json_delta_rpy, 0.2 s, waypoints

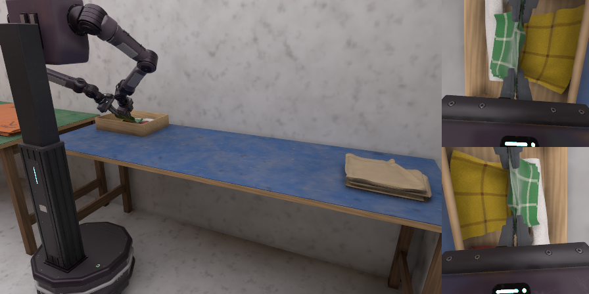R 513 38 101, 57 32 -76, 80 1 60, 4. L 512 134 102, 58 -30 -76, -80 -1 -61, 3. Base. Camera -943 -1270 576, 85 39 -35, 41 -91 0

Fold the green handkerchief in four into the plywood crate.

{"right": {"position": {"x": -12.5, "y": -0.7, "z": -11.8}, "rotation": {"roll": 0.0, "pitch": 4.5, "yaw": 0.0}, "grip": 0.00}, "left": {"position": {"x": -12.9, "y": 0.3, "z": -12.4}, "rotation": {"roll": 0.0, "pitch": 4.6, "yaw": 0.0}, "grip": 0.02}, "base": {"forward": 0.0, "left": -0.2, "turn_left": 0.0}}
